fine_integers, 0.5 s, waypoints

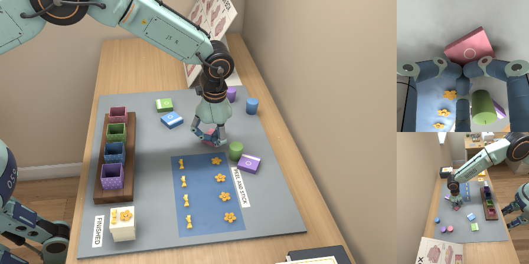R 621 -7 26, 1 0 -100, 96 -27 1, 4, tips 0 -10 132, 9 4 132, -8 5 132. Base. Camera 438 -690 673, 15 74 -66, 98 -20 1
62051,-747,2559,25017,18887,66,414,0,-1029,13173,937,407,13199,-840,486,13195,0,0,0

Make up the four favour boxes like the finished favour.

62050,-747,2449,25020,18889,58,1539,0,-1624,13174,1436,717,13195,-1355,786,13182,2,24,0
